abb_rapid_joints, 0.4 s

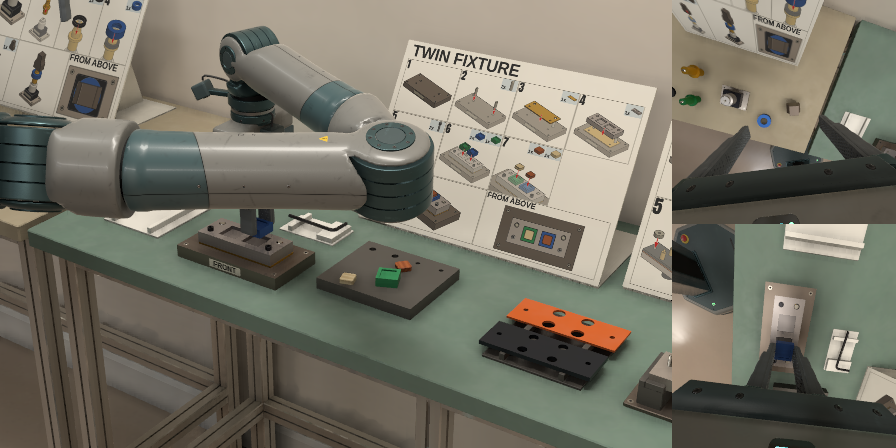R joints 67 89 -55 137 98 -99 -16, 357 -440 73, 0 0 -100, 90 -43 0, 31. L joints 114 11 -90 64 -70 104 -125, 673 37 283, 0 0 -100, 0 -100 0, 128. Torso joints 580. Camera -1098 -820 817, 88 16 -45, 17 -98 -1
T_ROB_R: MoveAbsJ [66.9,88.7,-54.8,137.1,98.4,-98.7,-15.6], vmax, fine, tool0;
T_ROB_R: g_MoveTo 31.1;
T_ROB_L: MoveAbsJ [114.4,10.8,-90.4,63.8,-70.0,104.1,-124.6], vmax, fine, tool0;
T_ROB_L: g_MoveTo 128.0;
Set_torso [580.1];

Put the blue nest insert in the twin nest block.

T_ROB_R: MoveAbsJ [66.5,88.5,-55.1,137.5,98.0,-98.0,-15.8], vmax, fine, tool0;
T_ROB_R: g_MoveTo 0.0;
